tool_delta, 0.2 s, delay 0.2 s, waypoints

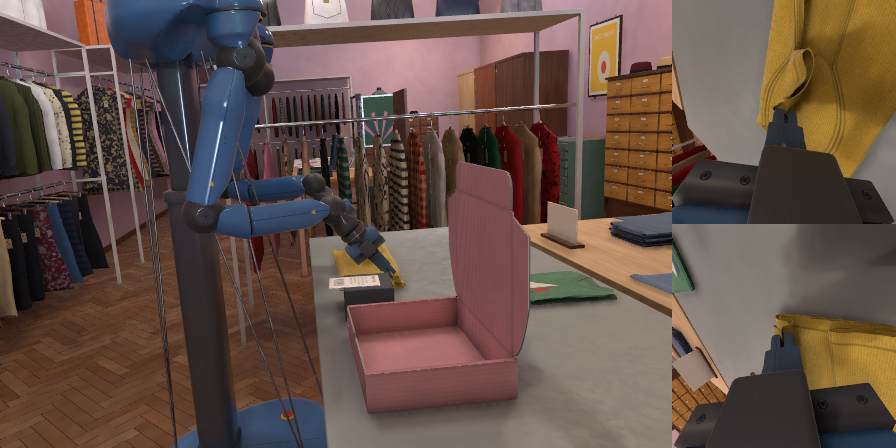R 115 386 1303, 62 78 4, -78 63 -5, 2. L 52 357 1608, 60 80 4, -79 60 -6, 3. Base. Camera 430, -1 19 98, 100 7 0

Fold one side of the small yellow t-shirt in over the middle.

R499514498508499499498 L499530504500500500503 B500500500
